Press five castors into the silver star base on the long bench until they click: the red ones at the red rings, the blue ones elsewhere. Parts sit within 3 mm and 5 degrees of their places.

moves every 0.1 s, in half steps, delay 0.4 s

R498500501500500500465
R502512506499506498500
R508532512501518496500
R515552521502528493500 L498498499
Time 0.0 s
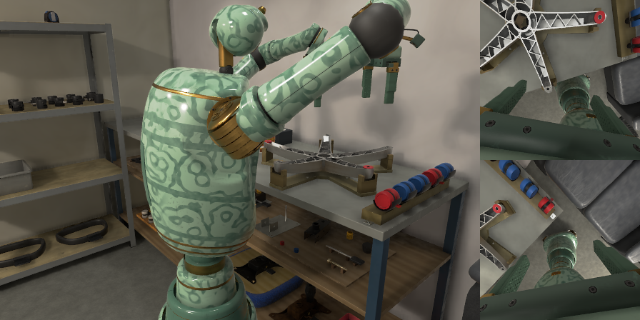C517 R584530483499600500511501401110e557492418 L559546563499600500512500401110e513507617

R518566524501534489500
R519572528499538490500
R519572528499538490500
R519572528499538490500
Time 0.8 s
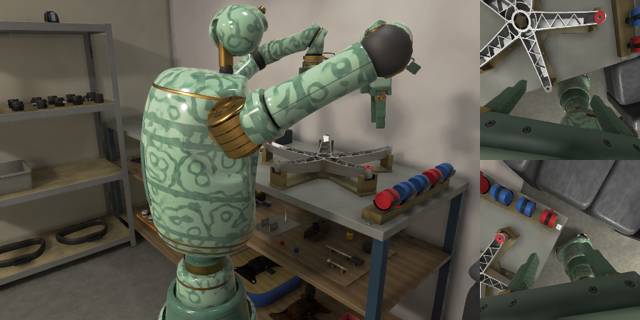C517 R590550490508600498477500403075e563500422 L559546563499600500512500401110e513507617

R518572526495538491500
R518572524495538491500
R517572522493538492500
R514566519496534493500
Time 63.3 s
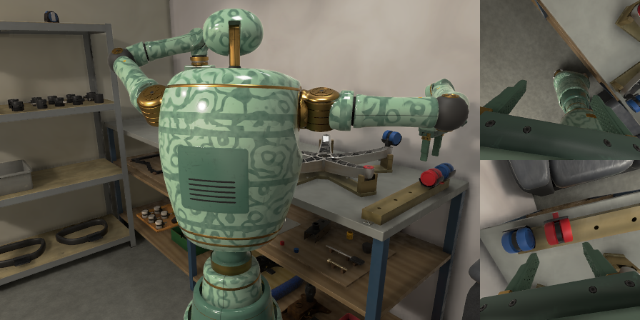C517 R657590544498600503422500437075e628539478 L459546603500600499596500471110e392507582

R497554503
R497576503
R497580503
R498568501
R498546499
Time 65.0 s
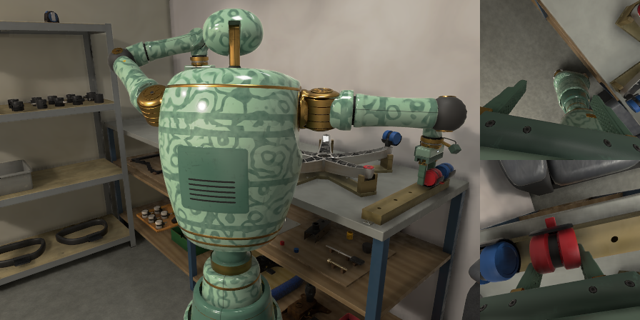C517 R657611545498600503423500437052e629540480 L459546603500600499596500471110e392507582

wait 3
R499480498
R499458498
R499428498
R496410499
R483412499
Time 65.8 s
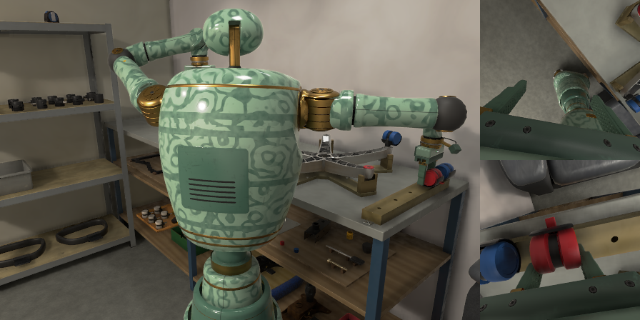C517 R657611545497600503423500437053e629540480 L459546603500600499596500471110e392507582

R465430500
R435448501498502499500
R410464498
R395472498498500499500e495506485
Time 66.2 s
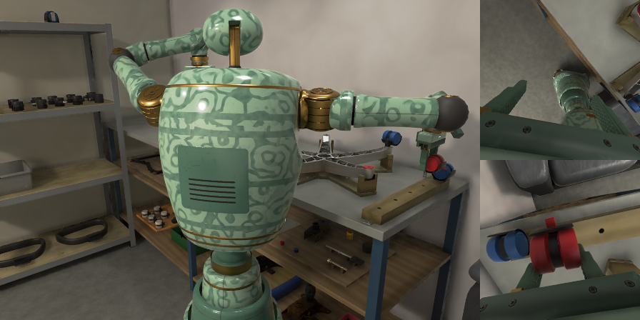C517 R656596545498600503423500437053e628539478 L459546603500600499596500471110e392507582

R391474498e498506492
R391474498e500502500
R391474498498500501500e502496506
R397480498e504494513
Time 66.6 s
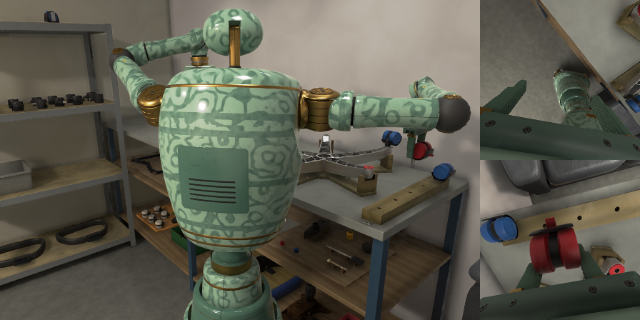C517 R642587545499600502422501437053e627539474 L459546603499600499596500471110e392507582

R412490500498500501500e503494518
R437508500e502496514
R462522499e502500506
R483518499e500502500
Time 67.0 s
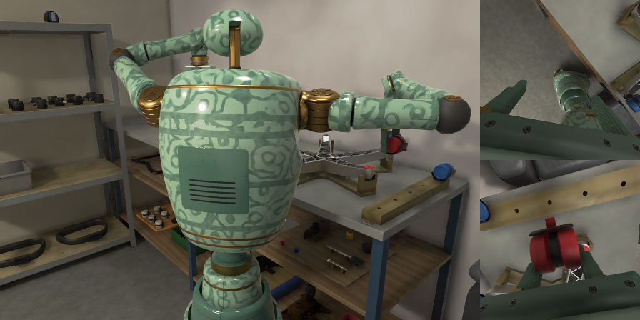C517 R620582545500600501422501437053e627539474 L459546603499600499596500471110e392507582

R496506499500500500500e500500500
Re499500498
hold
hold
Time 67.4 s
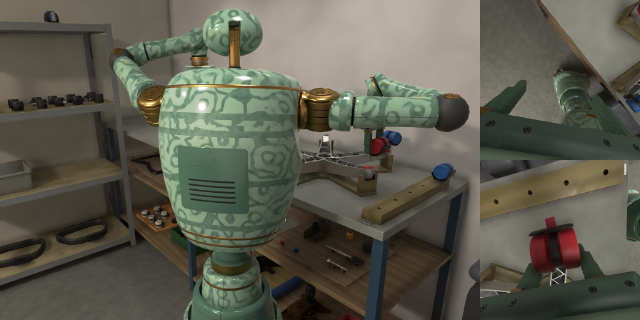C517 R608584545500600500422500437053e628539476 L459546603500600499596500471110e392507582

R494506502498500499500
R489514505497500497500
R491516505
R497514503
R500514500
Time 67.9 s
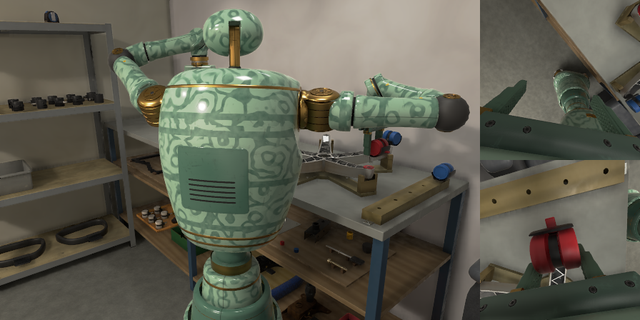C517 R608584545500600500422500437053e628539476 L459546603500600499596500471110e392507582

R499514498
R499508498
hold
hold
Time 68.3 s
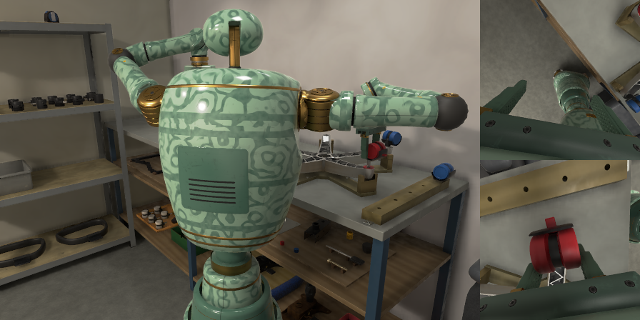C517 R607588546501600499422500437053e628538479 L459546603500600499596500471110e392507582

R500514500
R500528500
R499532498
R499526498
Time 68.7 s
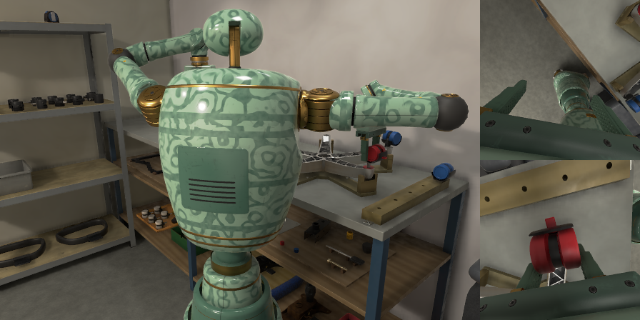C517 R607590546501600499422500437053e628539478 L459546603500600499596500471110e392507582

R499526498
R499534498
R499538498
R499540498
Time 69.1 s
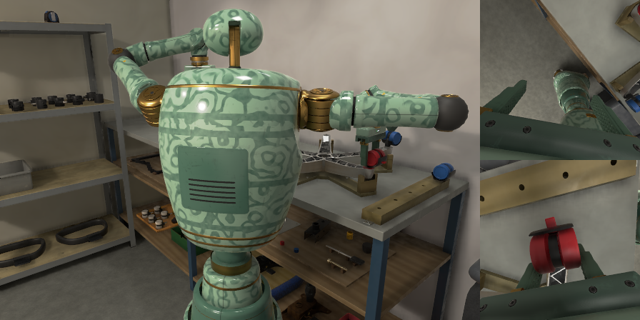C517 R607594546501600499422501437053e628539478 L459546602500600499596500471110e392507582

R499542498
hold
hold
R499540498
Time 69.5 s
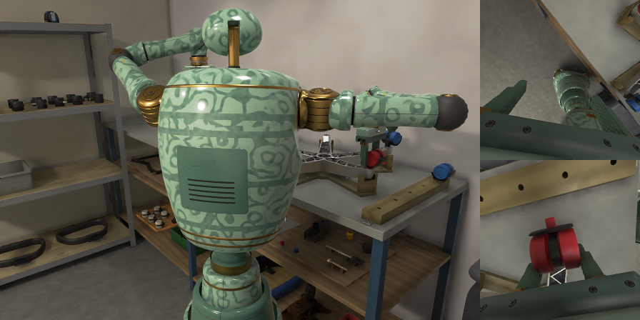C517 R607594546501600499422500437053e628539478 L459546602500600499596500471110e392507582

R499526498
R500512500
R500502500
R498494501
R498492501
hold
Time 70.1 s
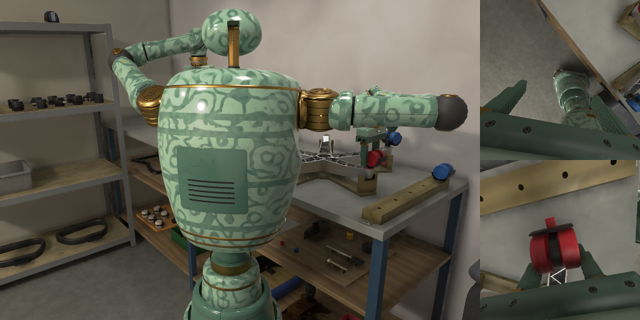C517 R607594546501600499422500437053e628539478 L459546602500600499596500471110e392507582

hold
R500494500499498498523
hold
hold
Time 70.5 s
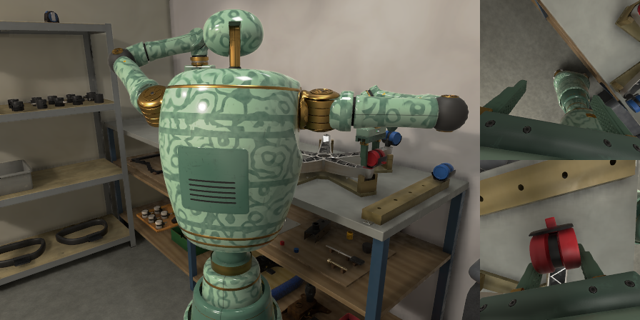C517 R607594546501600499422500437053e628539478 L459546603499600499596500471110e392507582

hold
R499496498
R499470498
R500440500
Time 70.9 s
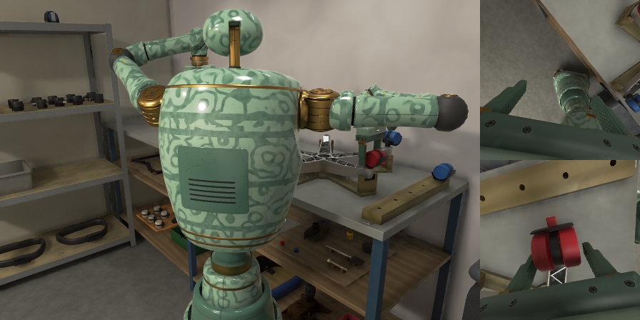C517 R607593546501600499422500437076e628539478 L459546603500600499596500471110e392507582

R504420501
R511416503
R535436506
R562464512501502502500
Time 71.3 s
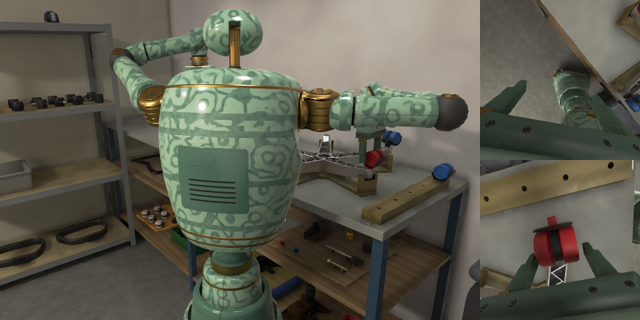C517 R607589546501600499423500437076e628539478 L459546603500600499596500471110e392507582

R589488517
R604498521
R613506522502500499500
R613512522
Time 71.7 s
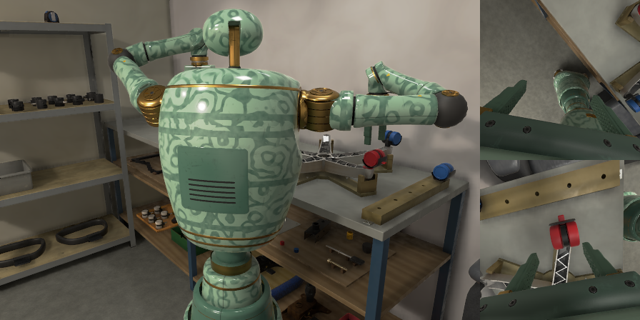C517 R612574547501600499423500437076e629537480 L459546603500600499596500471110e392507582

R611522521502500499500
R609530521502500499500
R611534521502500499500
R609536521502500499500
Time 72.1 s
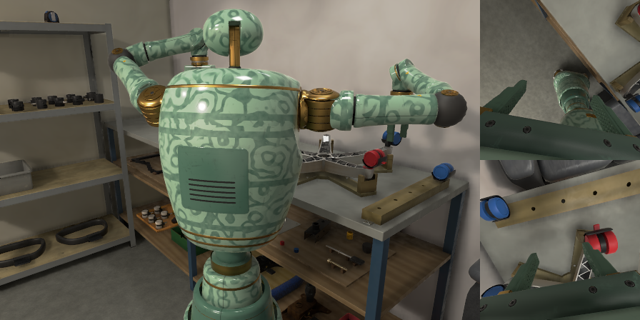C517 R633574551499600500422500437076e629537481 L459546603500600499596500471110e392507582

R607536522502500499500e503492558
R600538520502500499500
R577536514
R548538508
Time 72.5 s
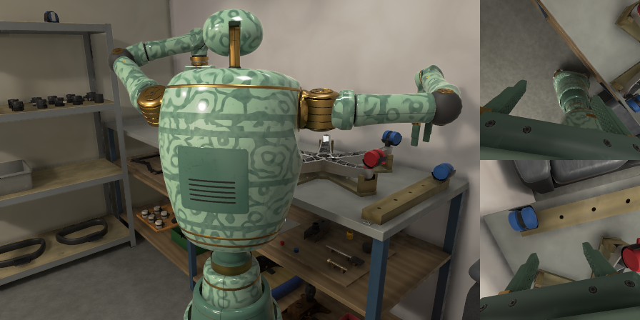C517 R656580555498600502422499437076e630537488 L459546603500600499596500471110e392507582

R524526503
R509510502
hold
hold
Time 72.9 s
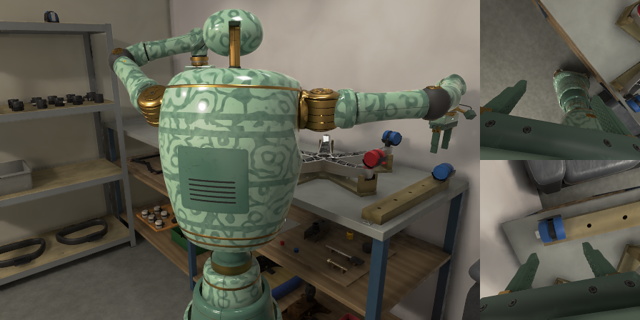C517 R674588559497600503422499438076e630536501 L459546603500600499596500471110e392507582

R501526502
R499554504
R497576505
R497580503
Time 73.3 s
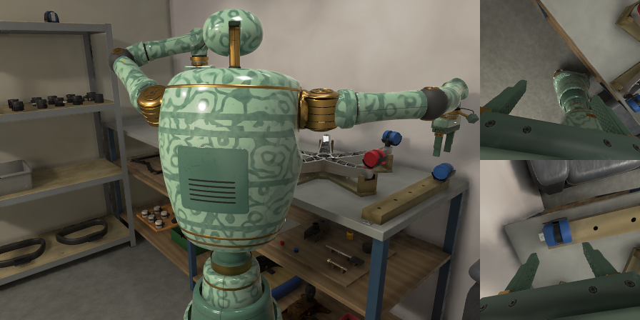C517 R676590559498600503422500438076e630537504 L459546603500600499596500471110e392507582

R498566501
R500546500502498501500
R500528500
R499516498500500500500
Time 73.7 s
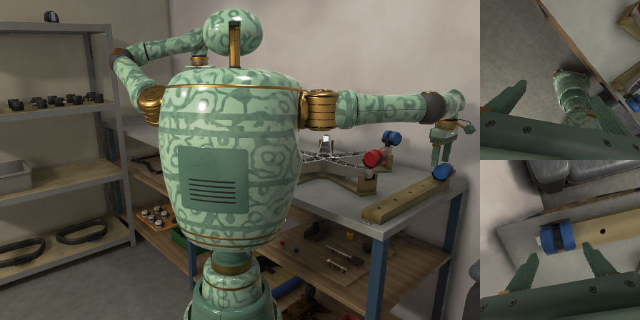C517 R676601560498600503422500438076e629540505 L459546603500600499596500471110e392507582

hold
hold
hold
R500500500500500500460
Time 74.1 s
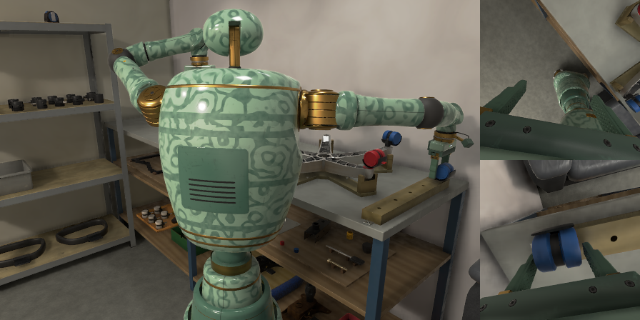C517 R676611560497600503422500437076e629544506 L459546603500600499596500471110e392507582

R500500500500500500460
R498500501500500500460
R500498500500500500460
R500498500500500500490
R500498500502500499490
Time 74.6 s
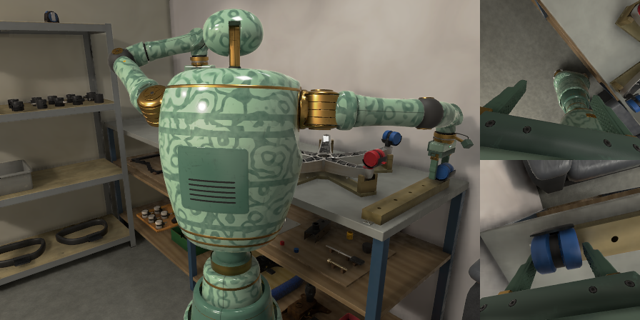C517 R676611560498600503422500437060e629544506 L459546603500600499596500471110e392507582

R500498500502500499490
hold
R500498500500500500500
hold
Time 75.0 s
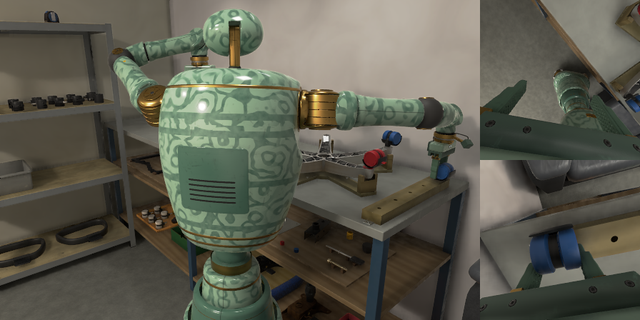C517 R676611560497600503422500437052e629544506 L459546603500600499596500471110e392507582

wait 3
R500480500
R500458500
R498428501
R498408499
R492396494
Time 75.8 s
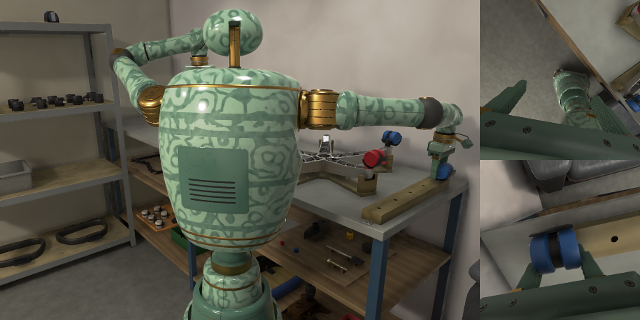C517 R676611560497600503422500437052e629544506 L459546603500600499596500471110e392507582

R488390493
R487388491
R484392490
R485404492
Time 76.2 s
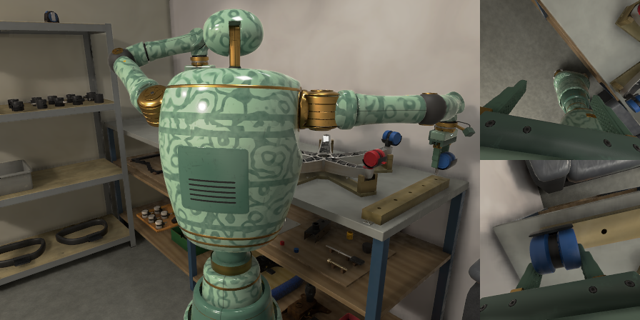C517 R675598560498600503422500437052e630540504 L459546603499600499596500471110e392507582

R488422493
R493454496
R498482499
hold
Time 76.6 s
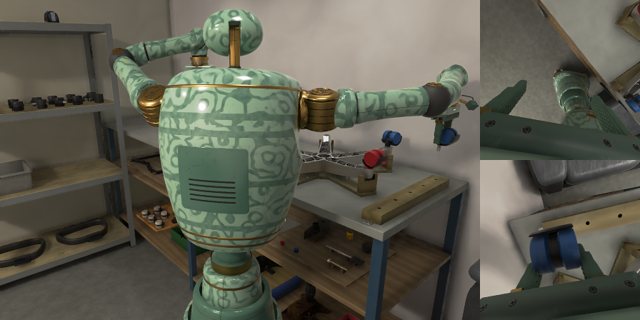C517 R673576559497600504422500437052e630533501 L459546603499600499596500471110e392507582

hold
hold
hold
hold
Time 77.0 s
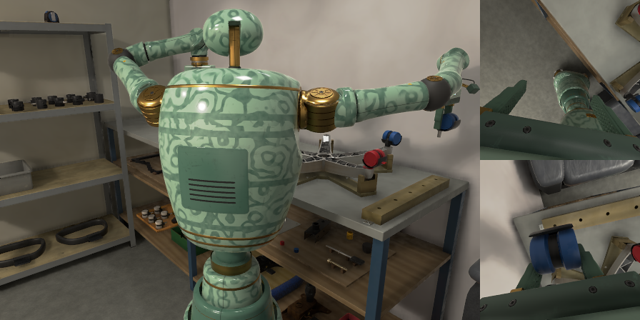C517 R671566558497600503422500437052e629529502 L459546603500600499596500471110e392507582

hold
R498498499
hold
R499498498
hold
B501501502
R498498499499500498500 B504503510
B508506520
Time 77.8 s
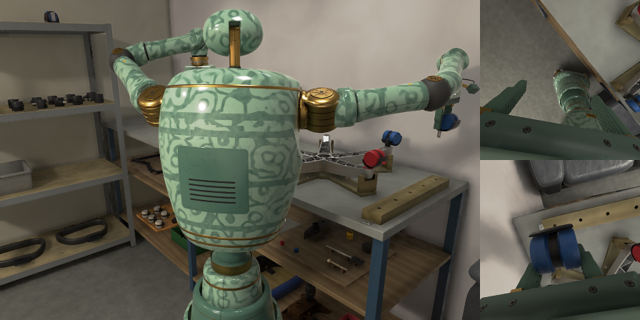C517 R671566558497600503422500437052e629529502 L459546603500600499596500471110e392507582

B513509531
B517513541
R499498502 B520516550
B522518557
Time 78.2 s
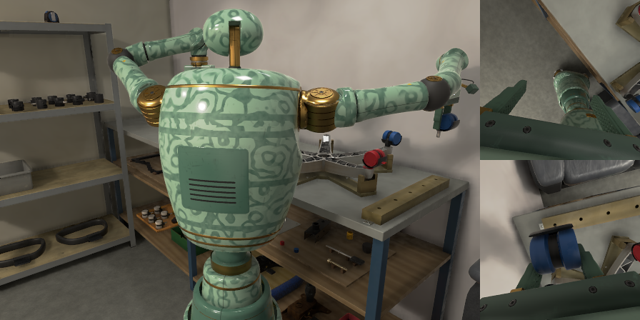C517 R670566560497600503423500436052e629530503 L458546603499600499596500472110e391507582

B525519562
B526520564
B526520565
B525520564
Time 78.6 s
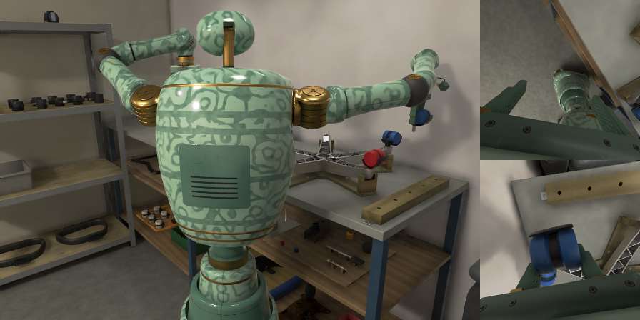C517 R658566588497600503430500428052e623530526 L442546606499600499599500483110e378507578

B524519562
B523518556
B520516550
B517513541
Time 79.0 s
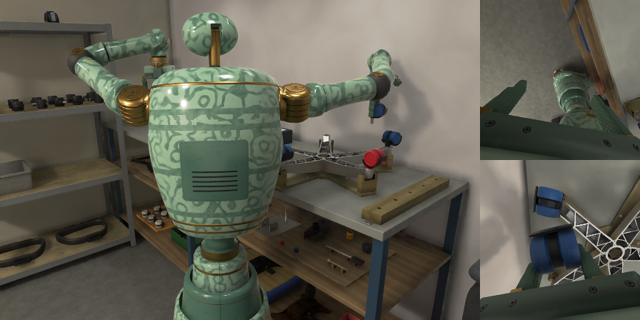C517 R632566629497600502445500417052e609530563 L416546608500600499600500501110e358507568

B513509532
B509506521
B504503511
hold
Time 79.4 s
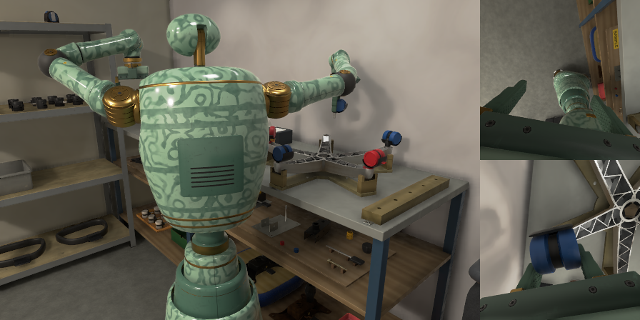C517 R602566662497600501459500409052e590529592 L393546606500600499598500518110e342507557

hold
hold
hold
hold
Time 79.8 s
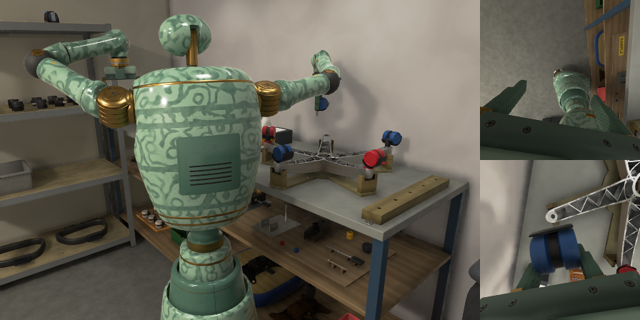C517 R588566674497600501466500406052e581530604 L383546603500600499597500525110e336507551

hold
hold
R511506497
R524518495499500498500
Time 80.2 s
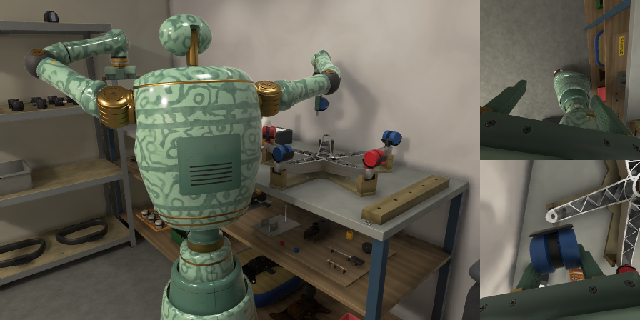C517 R588566674497600502466500406052e581530604 L383546603500600499597500525110e336507551

R543534491
R558544491499500496500
R560554490499500496500
R551556491499500496500
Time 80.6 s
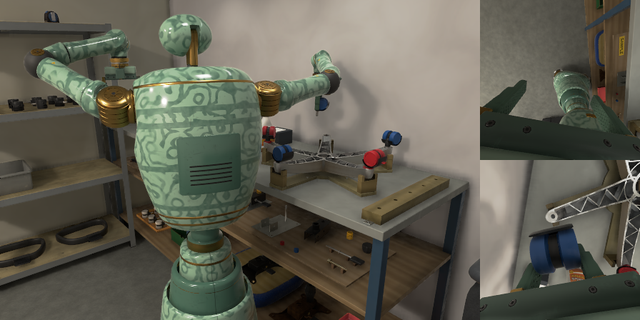C517 R589567673497600502466500406052e581530604 L383546603500600499597500525110e336507551

R535548491499500496500
R520536496
R506518498
hold
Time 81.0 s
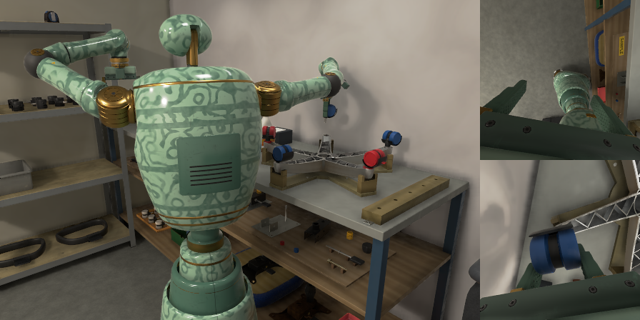C517 R599576672498600500466500406052e582533603 L383546603500600499597500525110e336507551

hold
hold
hold
R492502500
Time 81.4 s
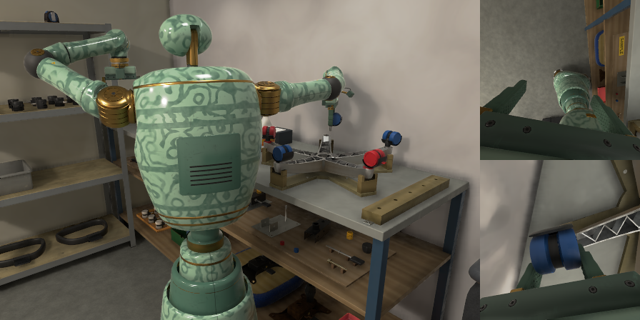C517 R604584671500600500466500406052e583535602 L383546603500600499597500525110e336507551

R484508503
R480510504
R482508503
R488510502
R496512499
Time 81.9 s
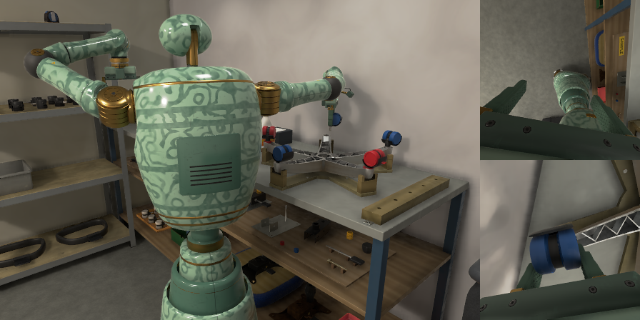C517 R604584671500600500466500406052e583535602 L383546603500600499597500525110e336507551

R499514498
R499514498
R499508498
hold
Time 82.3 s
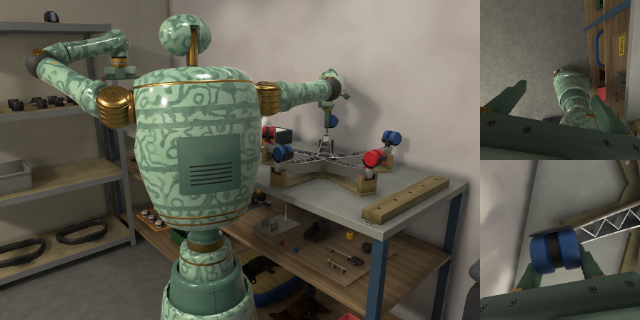C517 R600587672500600500466500406052e583536602 L383546603500600499597500525110e336507551

hold
R500512500
R500528500
R499534498
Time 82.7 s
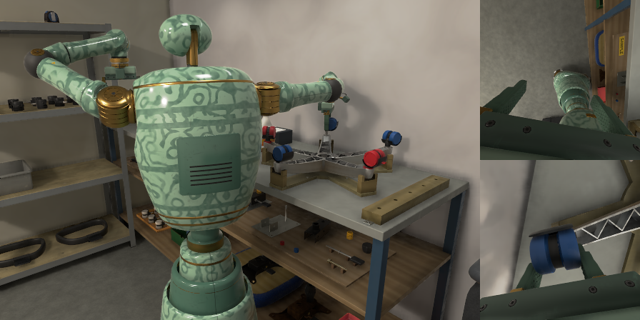C517 R600590672500600500466500406052e583537602 L383546603500600499597500525110e336507551

R499530498
R501532498
R501540498
R502546499
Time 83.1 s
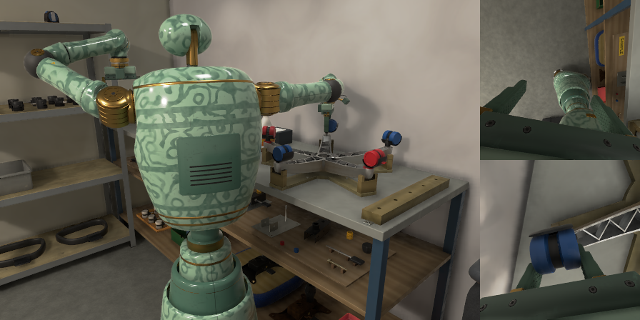C517 R600593672500600500465500406052e583538602 L383546603500600499597500525110e336507551

R502548501
R502550501
hold
hold
